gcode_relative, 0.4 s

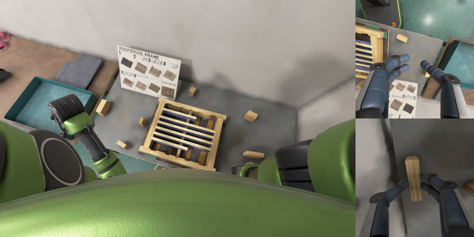R 108 -657 852, 0 0 -100, 22 97 0, 18, tips 0 -18 144, 12 16 147, -12 17 147. L 304 418 1114, 0 0 -100, 15 99 0, 22, tips 0 21 146, 12 -18 146, -12 -19 147. Base. Head 0 69. Camera 87 -1 1778, 36 0 -93, 0 -100 0

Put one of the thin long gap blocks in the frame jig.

T1 G91 G1 X0.1 Y0.4 Z51.2 A0.0 B0.0 C0.0 S2.9
T2 G91 G1 X0.0 Y0.0 Z0.0 A0.0 B0.0 C0.0 S21.5
